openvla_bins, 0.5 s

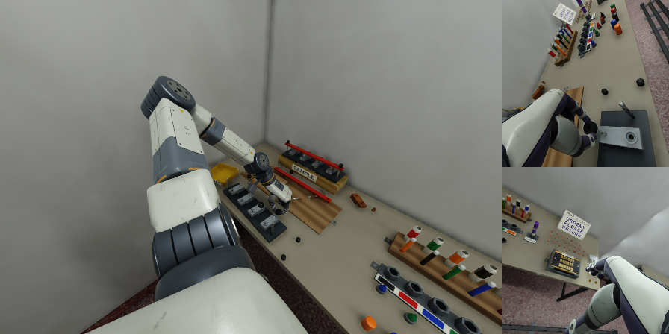R 462 396 -244, 0 81 59, 92 -23 32, 96, tips 15 -12 123, 21 106 124, 4 106 125, -13 107 122, -28 104 102. L 112 174 672, 0 81 59, -94 -20 28, 9, tips 16 -29 124, 17 -62 126, 6 -45 63, -10 -43 56, -22 -41 51. Base. Head 67 36. Camera 609, 0 -81 -59

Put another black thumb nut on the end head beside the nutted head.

128 128 128 128 128 128 255 128 128 128 128 128 128 128 128 128 128 128 128 128 128 128 121 129 127 128 128 128 0 128 128 128 128 128 128 128 128 128 128 128 128 128 128 128 128 128 128 128 128
